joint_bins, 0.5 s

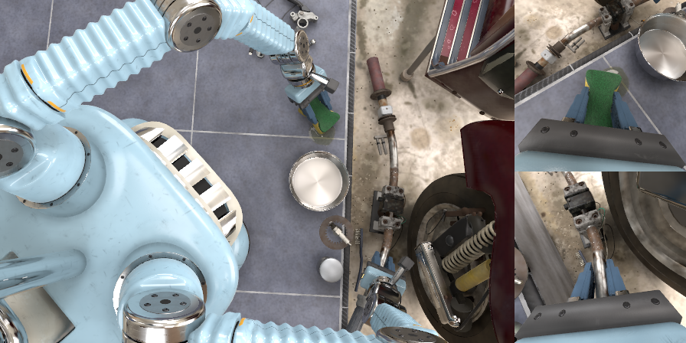R joints 44 67 -12 95 110 26 -4, 444 -460 -26, 47 15 -87, 42 -90 8, 25. L joints -8 88 -6 67 47 30 57, 576 -68 27, 2 -59 -80, -100 -3 0, 41. Torso joints 31. Camera 269 -166 1101, 8 8 -99, 74 -67 0

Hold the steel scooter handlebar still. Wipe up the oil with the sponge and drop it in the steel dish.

128 128 128 128 128 128 128 0 114 133 135 130 132 115 135 104 128
